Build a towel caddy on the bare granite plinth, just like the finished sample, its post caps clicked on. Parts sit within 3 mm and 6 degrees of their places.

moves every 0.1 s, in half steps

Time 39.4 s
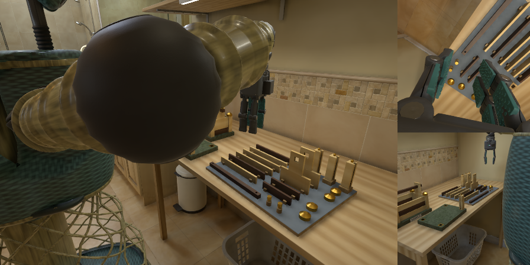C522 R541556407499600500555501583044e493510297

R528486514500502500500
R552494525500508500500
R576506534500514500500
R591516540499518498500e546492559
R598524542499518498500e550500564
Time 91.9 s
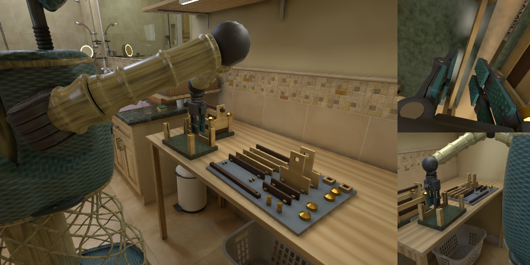C522 R498601525501600499578500563030e523500416

R498410501e488456481
R503404495e488454475
R512412486e491460465
R529432467500502500500e498470448
R549454444e504484429
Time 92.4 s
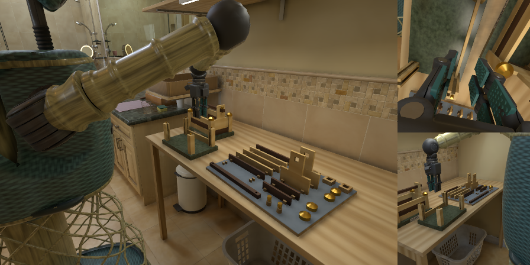C522 R502579519501600499578500562030e521489407

R563474427500502500500e510496415
R572492418500504500500e513506410
R574506417e511512410
R570518418498504501500e509518417
R570522418498504501500e507520418
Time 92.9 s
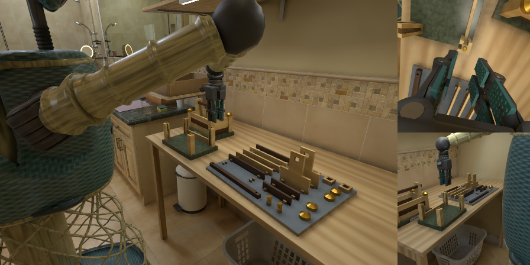C522 R519579499500600499580500560030e523491383

R573526420500504500500e506522420
R571530420500504500500e503524423
R569536421500504500500e502530428
R570538423e501532430
R570540423499504498500e498530435
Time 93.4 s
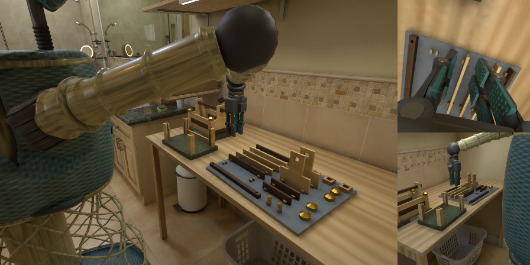C522 R538587477500600500582500557030e524499361

R565544427e497530440
R561546430500504500500e497532446
R555546436e498530454
R543544450e498524467
R527540468e500522481
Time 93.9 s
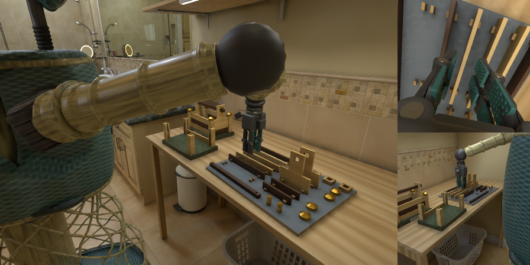C522 R555601458500600500584500555030e523507348

R514532485e503522491
R503522497e504512499
hold
R498502501
hold
hold
